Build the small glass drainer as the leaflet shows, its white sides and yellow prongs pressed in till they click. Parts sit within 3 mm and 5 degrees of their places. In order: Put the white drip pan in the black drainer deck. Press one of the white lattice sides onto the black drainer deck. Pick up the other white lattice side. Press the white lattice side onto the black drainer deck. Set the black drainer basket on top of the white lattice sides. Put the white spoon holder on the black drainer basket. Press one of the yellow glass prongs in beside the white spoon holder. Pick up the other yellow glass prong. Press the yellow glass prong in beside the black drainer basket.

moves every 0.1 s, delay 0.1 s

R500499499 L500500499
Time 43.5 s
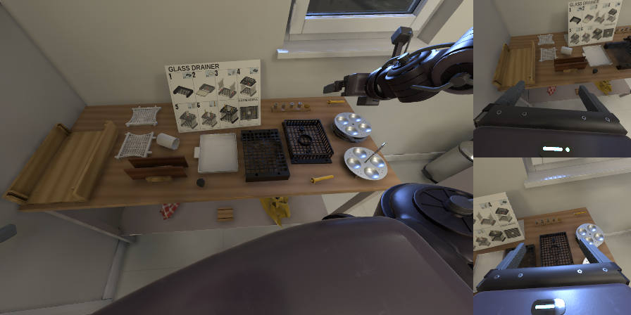C555 R583579368505563577600499495110e625534256 L391580274501563578599511491110e408574159 E477555

B501501497
B503503488
L500499499 B506506475
B509509462
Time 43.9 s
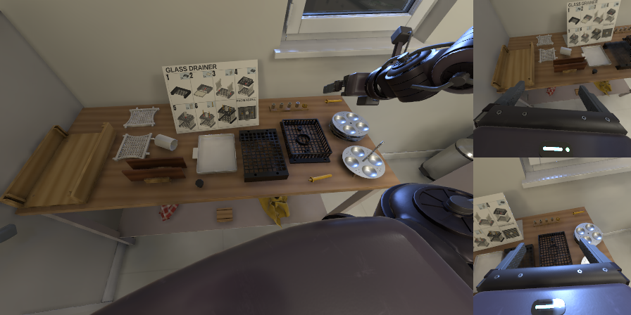C555 R583579369504563577600499495110e625534257 L391580274501563578599511491110e407574160 E477555

B512511452
B515513443
B517515435
R500500500 B518517429
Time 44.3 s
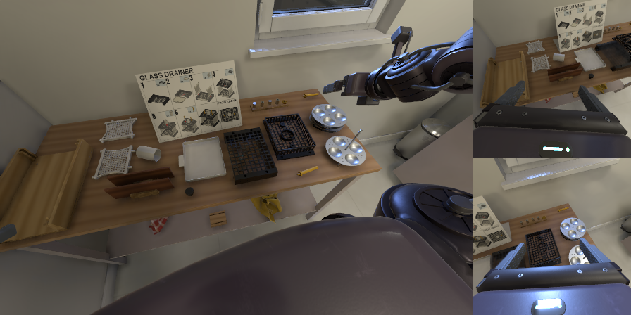C555 R583578369505564577600499495110e625534257 L391580274501563578599511490110e407574160 E477555

B519517426
L500500499 B519517425
B519517426
B519516428
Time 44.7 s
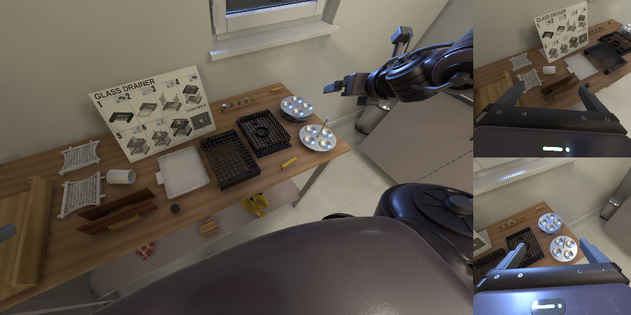C555 R583578369505564577600499495110e626534256 L391580274501563578599510490110e408574160 E477555

B518515433
B515514440
B513512448
B510510458
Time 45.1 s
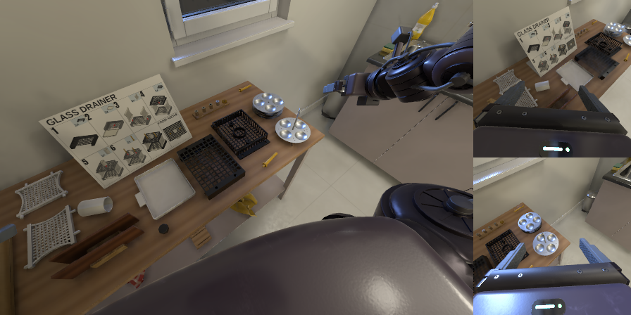C555 R583579368505564577600499495110e626534256 L391580274501563578599510490110e408574159 E477555

B507507469
B504504482
B502502493
hold
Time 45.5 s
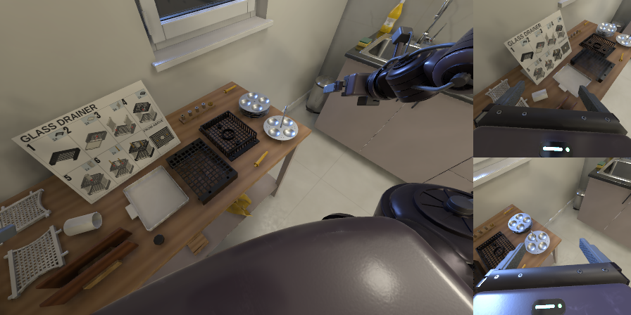C555 R583578368505564577600499495110e626534256 L391580274501563578599510490110e408574159 E477555

hold
hold
hold
L503500507498501501500
